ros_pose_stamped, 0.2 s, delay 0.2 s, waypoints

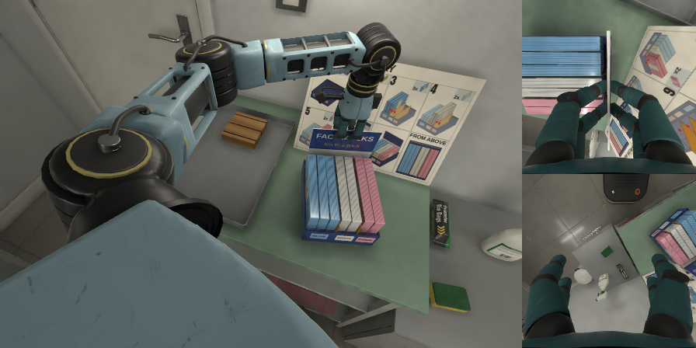R 441 -165 406, 0 0 -100, 0 100 0, 112, tips 19 -66 131, 19 66 131, -19 66 131, -19 -66 131. L 544 282 173, -1 0 -100, 69 72 -1, 0, tips 19 5 130, 19 -7 131, -19 -6 131, -19 6 130. Base. Head 51 54. Camera 100 58 639, 36 45 -82, 78 -62 0
right_pose: {position: {x: 0.4405, y: -0.1649, z: 0.4060}, orientation: {x: 0.000, y: 1.000, z: 0.000, w: 0.000}}
right_gripper: {position: 0.1117}
right_thumb: {thumb_x: 0.0186, thumb_y: -0.0659, thumb_z: 0.1312}
right_index: {index_x: 0.0186, index_y: 0.0657, index_z: 0.1312}
right_middle: {middle_x: -0.0186, middle_y: 0.0657, middle_z: 0.1312}
right_ring: {ring_x: -0.0186, ring_y: -0.0657, ring_z: 0.1312}
left_pose: {position: {x: 0.5438, y: 0.2819, z: 0.1734}, orientation: {x: -0.373, y: -0.928, z: 0.003, w: 0.002}}
left_gripper: {position: 0.0000}
left_thumb: {thumb_x: 0.0187, thumb_y: 0.0054, thumb_z: 0.1302}
left_index: {index_x: 0.0186, index_y: -0.0066, index_z: 0.1306}
left_middle: {middle_x: -0.0186, middle_y: -0.0063, middle_z: 0.1308}
left_ring: {ring_x: -0.0186, ring_y: 0.0059, ring_z: 0.1303}
base: {forward: 0.0000, left: 0.0000, turn_left: 0.000}
head: {pan: 0.898, tilt: 0.951}

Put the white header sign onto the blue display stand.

right_pose: {position: {x: 0.4401, y: -0.1648, z: 0.4062}, orientation: {x: 0.000, y: 1.000, z: -0.001, w: 0.000}}
left_pose: {position: {x: 0.5431, y: 0.2815, z: 0.1709}, orientation: {x: -0.377, y: -0.926, z: 0.001, w: -0.002}}
left_thumb: {thumb_x: 0.0187, thumb_y: -0.0016, thumb_z: 0.1271}
left_index: {index_x: 0.0186, index_y: 0.0053, index_z: 0.1246}
left_middle: {middle_x: -0.0186, middle_y: 0.0058, middle_z: 0.1247}
left_ring: {ring_x: -0.0186, ring_y: -0.0051, ring_z: 0.1243}
head: {pan: 0.894, tilt: 0.949}
